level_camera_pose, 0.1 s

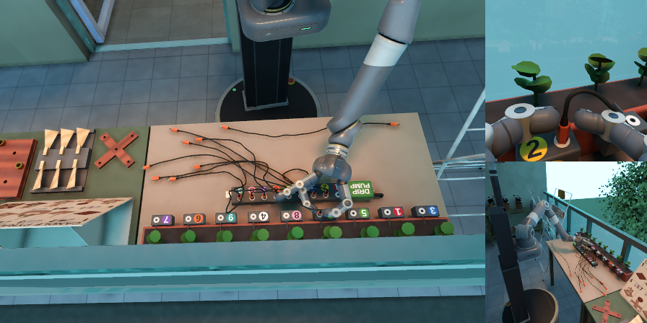R 162 894 237, -32 21 -92, -94 0 33, 13, tips 0 -18 158, 30 123 159, 0 18 160, -30 127 155. Base. Camera 1009, -6 91 41, 100 7 0
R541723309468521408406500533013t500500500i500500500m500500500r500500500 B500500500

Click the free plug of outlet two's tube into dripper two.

R540723309467521408406500533006t500502500i500502499m500495500r500498501
